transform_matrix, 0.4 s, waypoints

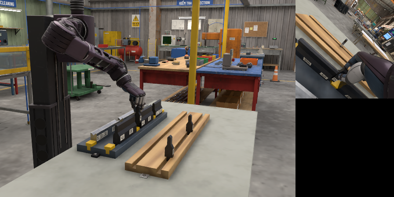R 390 -278 108, 2 1 -100, 97 -23 2, 2, tips 13 29 104, 13 49 105, 5 38 53, -9 36 47, -18 35 43. Base. Camera 542 -1367 404, -10 97 -22, 99 11 2
matrix: 0.235 0.972 0.020 0.390 0.972 -0.235 0.010 -0.278 0.014 0.017 -1.000 0.108; gripper: 0.002; thumb: 0.013 0.029 0.104; index: 0.013 0.049 0.105; middle: 0.005 0.038 0.053; ring: -0.009 0.036 0.047; little: -0.018 0.035 0.043
base: 0.000 0.000 0.000

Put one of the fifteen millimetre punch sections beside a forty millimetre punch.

matrix: 0.235 0.972 0.020 0.389 0.972 -0.236 0.011 -0.278 0.015 0.017 -1.000 0.100; gripper: 0.000; thumb: 0.014 0.040 0.100; index: 0.015 0.038 0.101; middle: 0.005 0.037 0.053
